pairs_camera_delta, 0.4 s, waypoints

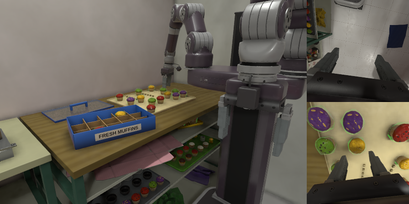R 92 -118 1319, -8 94 33, -50 25 -83, 55. L 195 76 384, 2 96 28, 72 18 -67, 94. Base. Camera 358, -2 -96 -28

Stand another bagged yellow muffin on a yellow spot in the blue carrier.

R: position x=+0 y=+4 z=+1 grip=+4 | L: position x=+0 y=+1 z=-1 rotation rx=+0.1 ry=+0.0 rz=+0.0 | base forward=+0 left=+0 turn_left=+0.0
